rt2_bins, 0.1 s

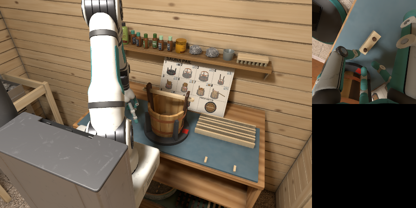R 480 210 109, 0 -1 -100, 95 -31 0, 42, tips 0 -29 146, 113 -37 129, 17 24 147, -17 24 146, -112 -36 129. Base. Camera -260 -272 819, 73 31 -61, 38 -92 -1

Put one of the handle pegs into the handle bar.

0 128 128 124 128 128 128 187 128 128 128 128 128 128 128 128 128 128 128 128 128 128 128 128 128 128
